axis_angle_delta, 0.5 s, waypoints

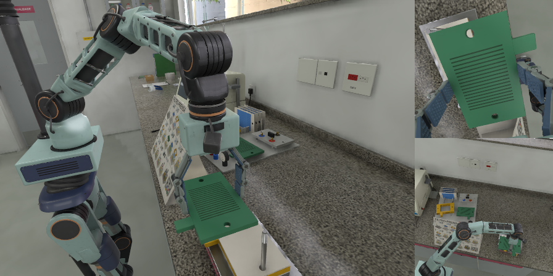R 380 -504 193, -1 1 -100, -100 -1 1, 109. Base. Camera 269 -865 498, 27 87 -41, 95 -32 -7

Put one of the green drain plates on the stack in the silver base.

position: 6.4 -2.0 -0.6; rotation: 0.16 0.64 -0.75 0.8; gripper: 9.8
base: 0.0 0.0 0.0
